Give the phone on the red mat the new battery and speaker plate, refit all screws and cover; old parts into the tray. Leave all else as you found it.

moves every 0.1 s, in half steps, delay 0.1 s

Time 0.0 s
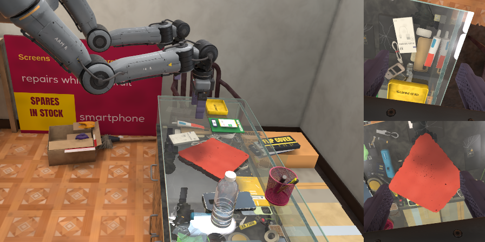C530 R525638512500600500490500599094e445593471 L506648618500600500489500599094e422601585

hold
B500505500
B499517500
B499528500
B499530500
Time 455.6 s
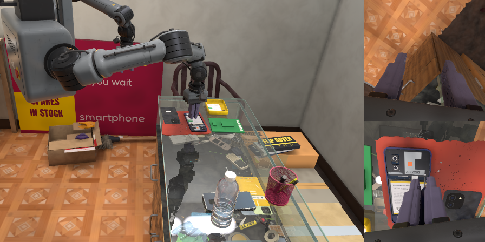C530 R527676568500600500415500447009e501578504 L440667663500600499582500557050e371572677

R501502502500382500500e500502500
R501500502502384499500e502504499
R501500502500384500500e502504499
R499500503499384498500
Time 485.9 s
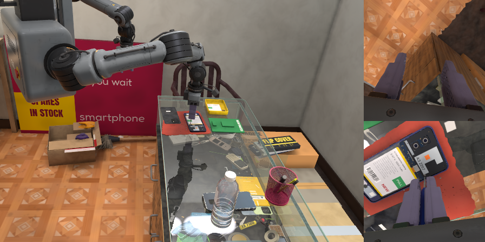C530 R526677568500600500501500400009e501579504 L440667663500600499582500557050e371572677

R499500503500384500500e501502497
R498500501500382500500e501502497
R497500502500382500500
R498500501500382500500e502504499
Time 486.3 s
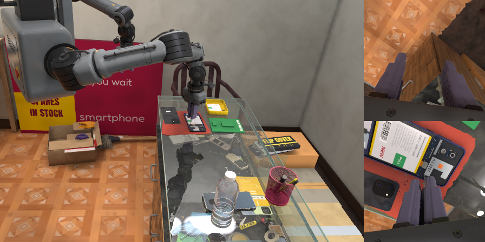C530 R526676568500600500579500438009e501579504 L440667663500600499582500557050e371572677

R497500499500384500500
R499502498500384500500e501504497
R498500501500382500500
R499502498500382500500e500500500
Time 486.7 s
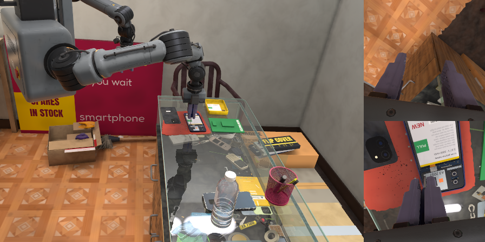C530 R525677569500600501597500523009e501579504 L440667663500600499582500557050e371572677

R499502498500392500500e502502499
R499504498498434501500
R500504500
R500506500500496500500
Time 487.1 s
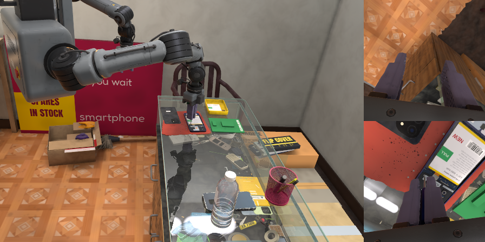C530 R525677568500600500557500582009e501578504 L440667663500600499582500557050e371572677

R500506500
hold
hold
R499504498500522500500
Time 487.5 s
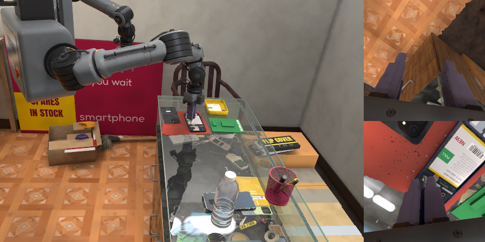C530 R525678568500600500555500583009e501579504 L440667663500600499582500557050e371572677

R499504498500548500500
R499504498500570500500
R500504500500586500500
R500504500500602500500
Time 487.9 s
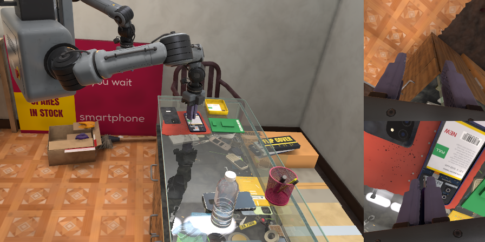C530 R525678568500600500578500562009e502581503 L440667663500600499582500557050e371572677

R500504500500614500500
R502504499500618500500
R502504499500618500500e502508499
R501504497500618500500e499500503
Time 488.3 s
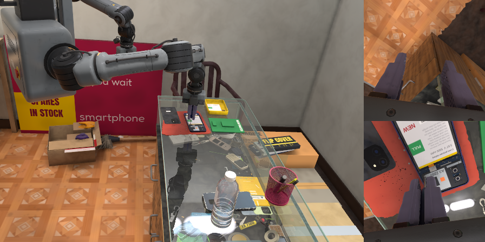C530 R526678568500600501599500485009e503586502 L440667663500600499582500557050e371572677

R501504497500620500500e500502500
R501504497500620500500e500500500
R499504498500620500500e501502497
R498504497498618501500e500500500
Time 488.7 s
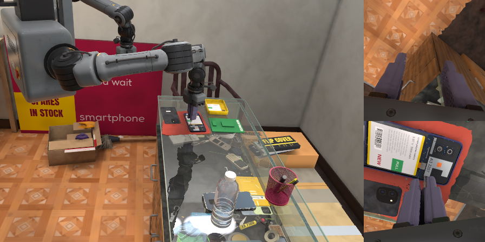C530 R526678568500600501549500413009e503586502 L440667663500600499582500557050e371572677

R498504497499618503500
R498504497500620500500e500500500
R498504497500620500500
R496504498500618500500e500500500
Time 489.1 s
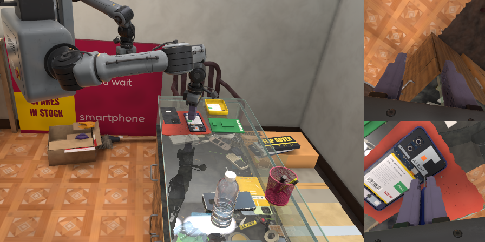C530 R526678568500600500462500407009e503586501 L440667663500600499582500557050e371572677

R497504499500618500500e499496498
R497504499500618500500e500500500
R497504499501618502500e500500500
R497504499501618502500e500500500
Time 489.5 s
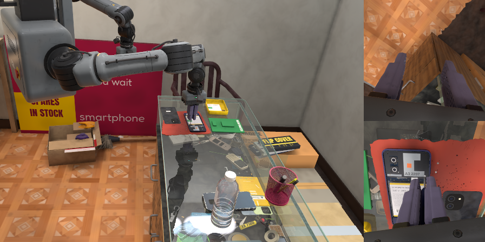C530 R526678567500600500404500472009e503586501 L440667663500600499582500557050e371572677

R497504499500618500500e500500500
R496504500500618500500e501504502
R496504500500616500500e500500500
R497504499501608502500
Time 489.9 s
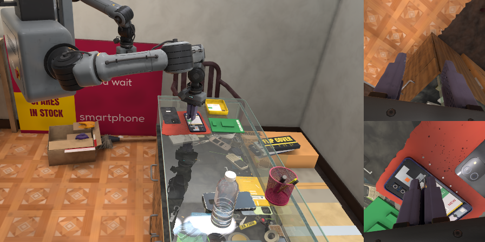C530 R525678568500600500418500557009e503586501 L440667663500600499582500557050e371572677

R498504501501592502500e502508499
R498504501498554501500
hold
R499504498500504500500
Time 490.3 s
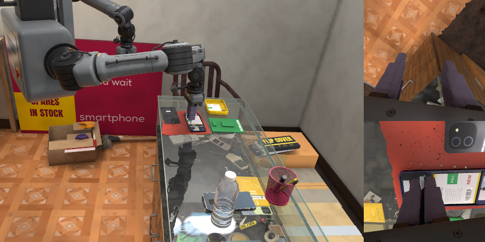C530 R525678568500600500469500595009e503586501 L440667663500600499582500557050e371572677

R499504498
hold
hold
R499492498500498500500
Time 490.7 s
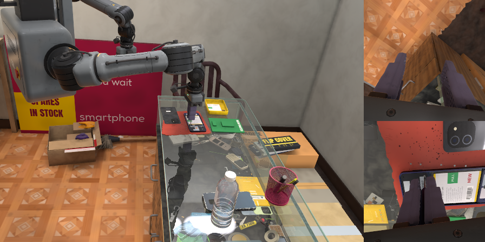C530 R525678568500600500471500596009e503586501 L440667663500600499582500557050e371572677

R498480497500490500500
R499482498500456500500
R499492498500422500500
R497498499500402500500
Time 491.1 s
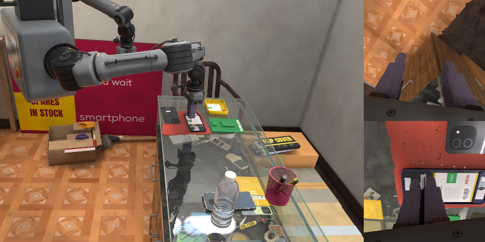C530 R525675567500600500456500590009e503585500 L440667663500600499582500557050e371572677

R499500498500394500500e495480503
R498500497500390500500
R498498497500390500500e493476504
R498498497499390498500
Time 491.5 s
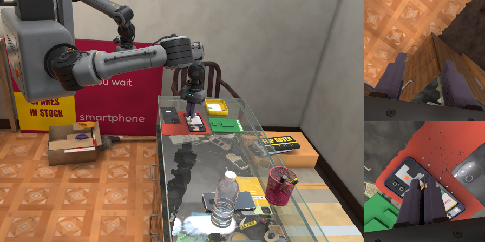C530 R524675567500600500405499532009e502581500 L440667663500600499582500557050e371572677

R498500497499390498500
R498500497500388500500
R499500494500390500500e498494497
R497500495500390500500e502506492
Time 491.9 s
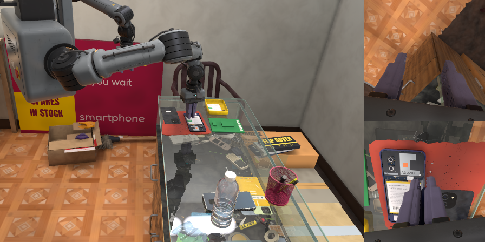C530 R524675566500600500414500449009e501577501 L440667663500600499582500557050e371572677

R497500495500388500500
R498500497500388500500e500500496
R499500498500390500500
R498500497500390500500e502504495
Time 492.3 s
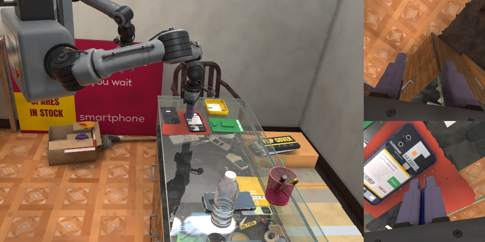C530 R523675565500600500482500402009e501577500 L440667663500600499582500557050e371572677

R498498497500388500500
R498500497500388500500e501500493
R498500497500390500500e502504495
R498500497500390500500
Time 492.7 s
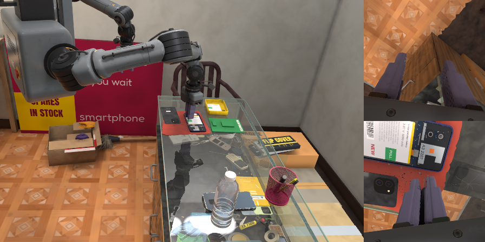C530 R523674564500600500562500421009e501577499 L440667663500600499582500557050e371572677

R498500497500390500500e501502493
R498500497500388500500
R499500494500388500500e501502493
R498498497500390500500
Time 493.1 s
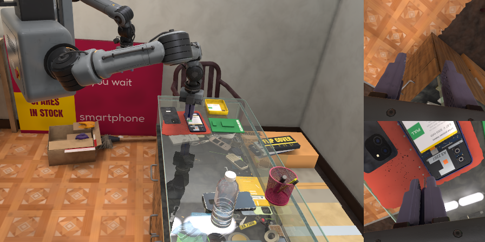C530 R522675563500600500600500495009e501577498 L440667663500600499582500557050e371572677

R498500497500392500500e500500496
R498500497500400500500e502504495
R498500497500416500500
R499500498500450500500
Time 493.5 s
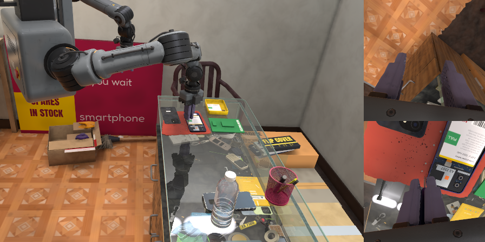C530 R522675562500600500572500569009e501577497 L440667663500600499582500557050e371572677

R500500500
R500500500500498500500
hold
R500502500
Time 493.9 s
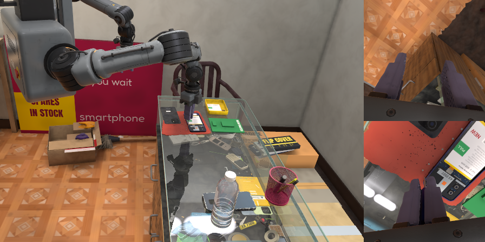C530 R522675562500600500555500583009e501576497 L440667663500600499582500557050e371572677

R496510500
R491516500
R493516499
R497514499
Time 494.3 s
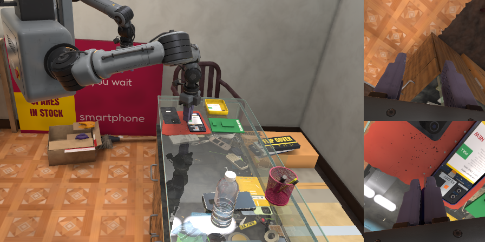C530 R521677562500600500555500583009e501577497 L440667663500600499582500557050e371572677

R500512500
R500508500
R500504500
R500504500
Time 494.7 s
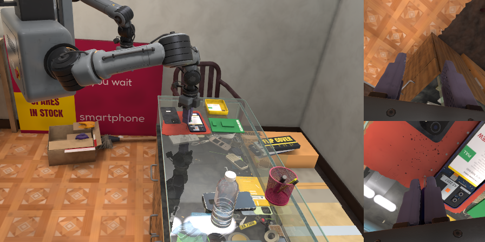C530 R521679562500600500555500583009e501579497 L440667663500600499582500557050e371572677

hold
hold
hold
hold
R500498500
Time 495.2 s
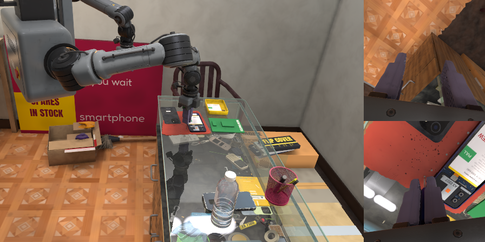C530 R520679562500600500555500583009e501579497 L440667663500600499582500557050e371572677

R500494500
R500480500
R504472500
R520480491
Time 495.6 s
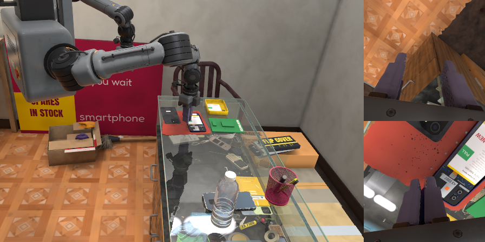C530 R521676562500600501555499583009e501578497 L439667663500600499582500557050e371572677

R535492485
R527504487
R512512493
R503512498
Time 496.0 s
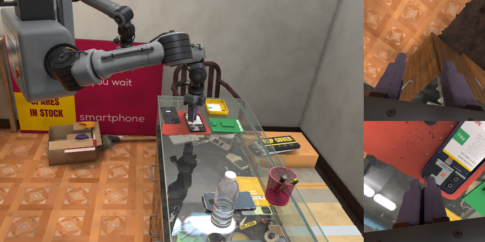C530 R526676560500600500555500583009e501577496 L440667663500600499582500557050e371572677

hold
hold
hold
hold
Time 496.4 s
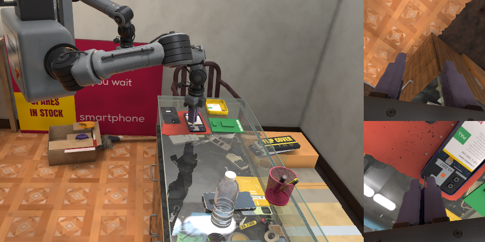C530 R526677560500600500555500583009e501578496 L440667663500600499582500557050e371572677

hold
hold
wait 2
R502502499
R503506501
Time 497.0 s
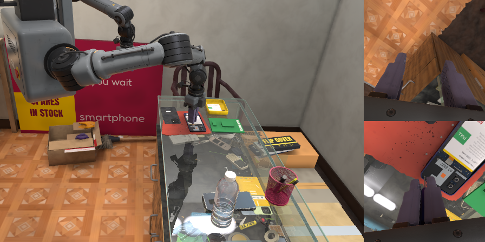C530 R526677560500600500555500583009e501578496 L440667663500600499582500557050e371572677

R500508500
R500506500500498500500
hold
hold
